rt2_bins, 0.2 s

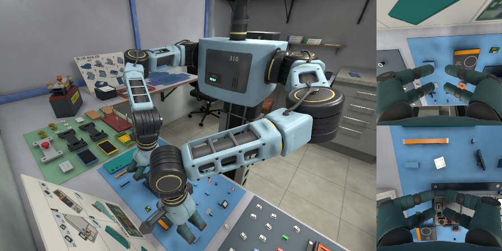R 499 -37 55, 0 -15 -99, -100 1 0, 12, tips 19 -15 109, 19 14 109, -19 14 109, -19 -14 109. L 546 171 53, -14 1 -99, -6 -100 0, 16, tips 19 16 109, 19 -16 109, -19 -15 109, -19 16 109. Base. Camera 725 354 506, -64 -57 -52, -67 74 0

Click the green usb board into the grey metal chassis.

0 123 124 128 131 128 128 184 128 120 128 128 136 128 128 136 128 128 120 128 128 126 132 128 128 128 219 128 128 128 128 128 128 128 128 128 128 128 128 128 128 128
